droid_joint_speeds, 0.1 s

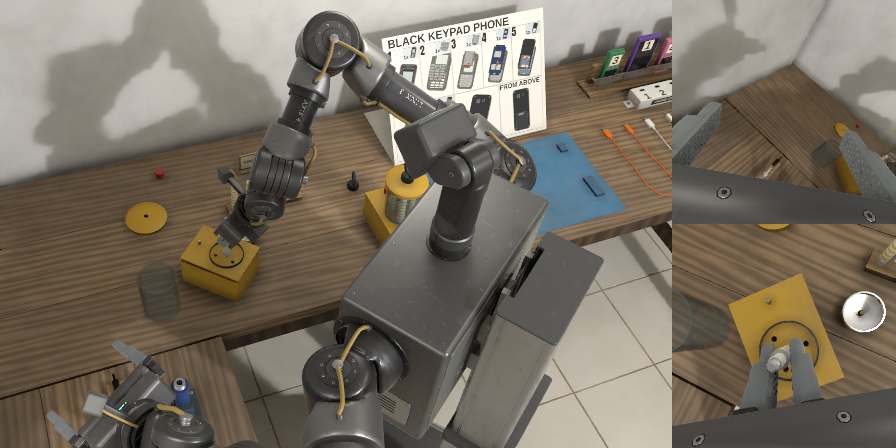R joints 119 -6 -117 115 -63 -10 29, 487 0 134, 45 3 -89, 1 -100 -2, 13. L joints 81 124 -37 143 -47 13 -41, 335 471 413, 90 -16 -40, -8 -97 21, 110. Torso joints 673. Base. Camera -173 770 1405, 31 -56 -77, -84 -55 7

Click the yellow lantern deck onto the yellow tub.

[-0.02, -0.02, 0.00, -0.08, 0.00, 0.09, -0.07, 0.93, 0.01, 0.00, -0.01, -0.01, 0.00, 0.00, -0.01, 0.00, 0.000, 0.000, 0.000, 0.00]
